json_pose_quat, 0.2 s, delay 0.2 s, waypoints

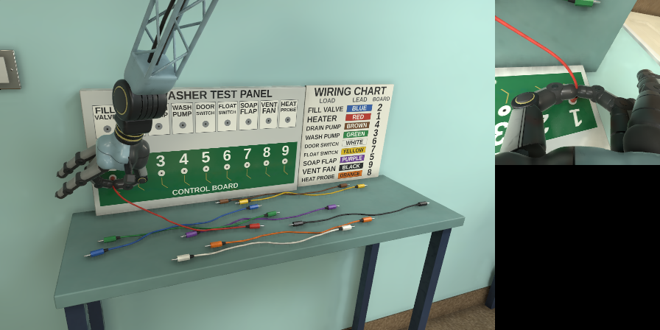R 926 358 100, 53 9 -84, 21 95 24, 0, tips 0 -12 157, 30 109 169, 0 6 158, -30 109 168. Camera 118 625 450, 70 -62 -34, -66 -75 3
{"arm": {"position": [0.926, 0.358, 0.100], "rotation": [0.267, 0.136, 0.950, 0.087], "gripper": 0.000, "thumb": [0.000, -0.012, 0.157], "index": [0.030, 0.109, 0.169], "middle": [0.000, 0.006, 0.158], "ring": [-0.030, 0.109, 0.168]}}

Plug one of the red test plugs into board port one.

{"arm": {"position": [0.940, 0.351, 0.104], "rotation": [0.266, 0.137, 0.950, 0.088], "thumb": [0.000, -0.009, 0.156], "index": [0.030, 0.114, 0.165], "middle": [0.000, 0.003, 0.158], "ring": [-0.030, 0.114, 0.165]}}
